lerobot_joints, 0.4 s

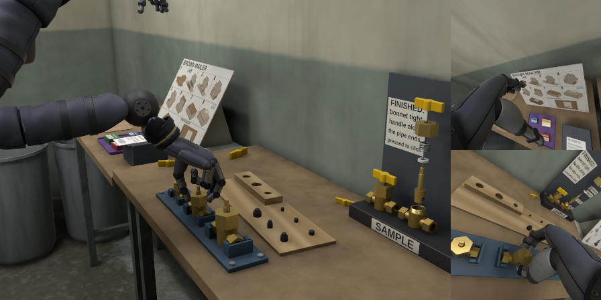R joints -43 -5 50 128 19 -58 16, 156 -496 61, 0 0 -100, 58 -82 0, 28, tips 15 26 124, 24 69 125, 7 70 125, -10 41 58, -21 40 52. L joints 93 0 -73 79 53 -98 71, 581 -93 427, 0 0 -100, -100 0 0, 96, tips 15 12 123, 21 -106 124, 4 -106 125, -13 -107 122, -28 -104 102. Torso joints 853. Base. Camera -624 -1000 448, 83 47 -30, 48 -88 -3
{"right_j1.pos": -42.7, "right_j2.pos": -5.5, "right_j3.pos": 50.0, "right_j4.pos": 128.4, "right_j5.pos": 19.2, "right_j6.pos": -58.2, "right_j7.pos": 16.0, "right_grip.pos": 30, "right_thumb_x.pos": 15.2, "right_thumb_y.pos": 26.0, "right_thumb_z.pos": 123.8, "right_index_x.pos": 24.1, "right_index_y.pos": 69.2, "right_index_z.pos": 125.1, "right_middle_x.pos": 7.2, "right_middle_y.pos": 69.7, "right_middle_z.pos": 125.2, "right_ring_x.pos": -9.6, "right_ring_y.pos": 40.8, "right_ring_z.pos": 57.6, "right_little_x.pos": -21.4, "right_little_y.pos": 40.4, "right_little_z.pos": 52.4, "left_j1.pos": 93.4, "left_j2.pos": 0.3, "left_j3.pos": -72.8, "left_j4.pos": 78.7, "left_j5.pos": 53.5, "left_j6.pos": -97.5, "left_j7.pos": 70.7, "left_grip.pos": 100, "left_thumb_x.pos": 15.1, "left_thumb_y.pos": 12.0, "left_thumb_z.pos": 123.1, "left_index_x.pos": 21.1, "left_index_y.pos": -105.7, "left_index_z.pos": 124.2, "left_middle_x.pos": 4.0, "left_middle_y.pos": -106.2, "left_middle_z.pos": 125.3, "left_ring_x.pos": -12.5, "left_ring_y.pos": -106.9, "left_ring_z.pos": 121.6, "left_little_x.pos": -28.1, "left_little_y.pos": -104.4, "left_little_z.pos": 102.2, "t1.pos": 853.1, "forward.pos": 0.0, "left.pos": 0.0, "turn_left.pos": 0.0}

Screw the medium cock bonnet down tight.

{"right_j1.pos": -42.8, "right_j2.pos": -5.3, "right_j3.pos": 50.0, "right_j4.pos": 128.5, "right_j5.pos": 19.3, "right_j6.pos": -58.4, "right_j7.pos": 15.9, "right_grip.pos": 29, "right_thumb_x.pos": 15.4, "right_thumb_y.pos": 24.8, "right_thumb_z.pos": 123.8, "right_index_x.pos": 24.1, "right_index_y.pos": 70.4, "right_index_z.pos": 125.2, "right_middle_x.pos": 7.1, "right_middle_y.pos": 70.7, "right_middle_z.pos": 125.2, "right_ring_x.pos": -10.1, "right_ring_y.pos": 41.3, "right_ring_z.pos": 57.0, "right_little_x.pos": -21.3, "right_little_y.pos": 40.9, "right_little_z.pos": 51.9, "left_j1.pos": 93.4, "left_j2.pos": 0.3, "left_j3.pos": -72.8, "left_j4.pos": 78.8, "left_j5.pos": 53.5, "left_j6.pos": -97.6, "left_j7.pos": 70.7, "left_grip.pos": 100, "left_thumb_x.pos": 15.1, "left_thumb_y.pos": 12.0, "left_thumb_z.pos": 123.1, "left_index_x.pos": 21.1, "left_index_y.pos": -105.7, "left_index_z.pos": 124.2, "left_middle_x.pos": 4.0, "left_middle_y.pos": -106.2, "left_middle_z.pos": 125.3, "left_ring_x.pos": -12.5, "left_ring_y.pos": -106.9, "left_ring_z.pos": 121.6, "left_little_x.pos": -28.1, "left_little_y.pos": -104.4, "left_little_z.pos": 102.2, "t1.pos": 853.1, "forward.pos": 0.0, "left.pos": -0.1, "turn_left.pos": 0.0}
